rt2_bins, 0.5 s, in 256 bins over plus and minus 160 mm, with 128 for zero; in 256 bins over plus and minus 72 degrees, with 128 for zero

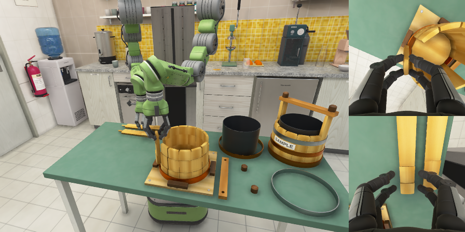R 228 -152 867, 0 0 -100, -98 21 0, 49, tips 18 -32 146, 18 32 147, -18 32 146, -18 -32 147. L 514 -32 979, 0 -2 -100, -26 96 -2, 7, tips 19 10 147, 18 -12 147, -18 -12 146, -18 11 146. Base. Camera 1169 96 1370, -90 -8 -43, -7 100 -4

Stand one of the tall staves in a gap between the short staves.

0 127 128 119 128 128 128 157 128 128 128 128 128 128 128 128 128 128 128 128 131 134 125 128 128 128 255 128 128 128 128 128 128 128 128 128 128 128 128 128 128 128
